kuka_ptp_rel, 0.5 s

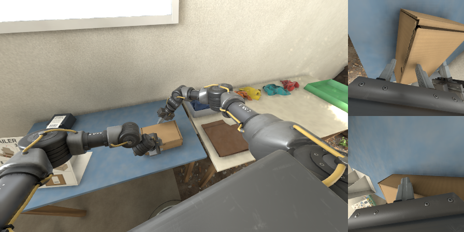R joints 73 23 -98 55 -45 22 -46, 648 -141 873, 7 57 -82, -10 -81 -58, 0. L joints 73 4 -104 98 -49 -39 68, 476 -89 890, 35 -39 -85, 90 -11 42, 53. Torso joints 824. Base. Camera 123 -31 1519, 62 -27 -74, -40 -92 0

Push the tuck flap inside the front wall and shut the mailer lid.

R: PTP_REL {A1 1.76, A2 0.98, A3 0.66, A4 2.08, A5 -1.54, A6 -0.28, A7 1.04}
L: PTP_REL {A1 1.87, A2 0.15, A3 1.48, A4 2.28, A5 -3.69, A6 0.68, A7 2.88}
L: GRIP(52.2)
